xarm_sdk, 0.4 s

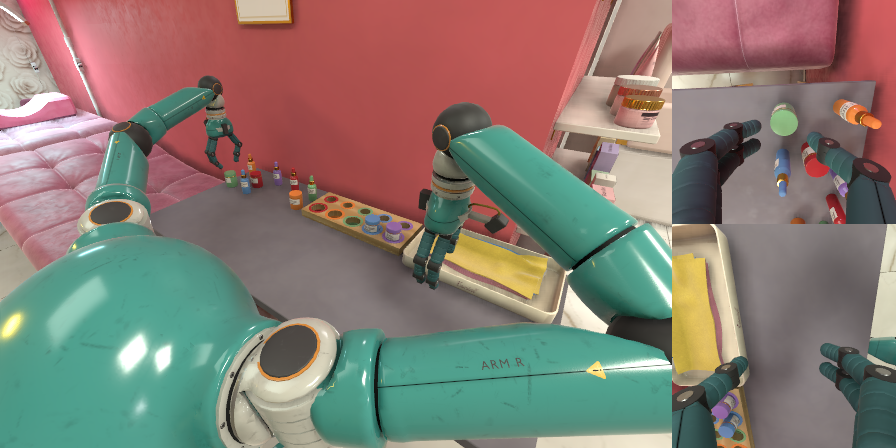R 426 -261 143, 9 -1 -100, -100 0 -9, 79, tips 0 -49 146, 12 47 146, -12 47 147. L 560 554 97, 0 -1 -100, 100 -9 0, 50, tips 0 34 146, 12 -33 147, -12 -33 147. Base. Camera -10 -379 503, 65 52 -55, 61 -79 -2
right.set_servo_cartesian([426.0, -260.8, 143.4, -174.9, -0.4, -90.2])
right.set_gripper_position(531)
right.move_thumb(0.0, -48.7, 145.6)
right.move_index(11.5, 47.3, 146.4)
right.move_middle(-11.5, 47.1, 146.5)
left.set_servo_cartesian([559.6, 553.8, 96.7, 179.8, 0.4, 84.9])
left.set_gripper_position(336)
left.move_thumb(0.0, 33.9, 145.7)
left.move_index(11.5, -32.6, 146.6)
left.move_middle(-11.5, -33.4, 147.0)
base.move(0.0, 0.0, 0.0)

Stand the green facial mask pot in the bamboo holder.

right.set_servo_cartesian([425.9, -260.9, 143.4, -174.9, -0.4, -90.2])
right.move_thumb(0.0, -48.4, 145.6)
right.move_index(11.5, 47.6, 146.2)
right.move_middle(-11.5, 47.5, 146.5)
left.set_servo_cartesian([559.4, 555.3, 59.0, 179.8, 0.1, 84.8])
left.set_gripper_position(339)
left.move_thumb(0.0, 34.2, 145.7)
left.move_index(11.5, -32.7, 146.6)
left.move_middle(-11.5, -33.6, 147.0)
base.move(-0.1, -0.2, 0.0)
